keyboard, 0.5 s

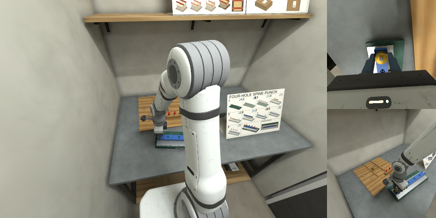R -25 616 436, 0 100 0, 3 0 100, 33. Base. Camera 692, 0 67 74, 100 0 0

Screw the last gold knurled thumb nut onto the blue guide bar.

> a1 r21 w4 q1 z7
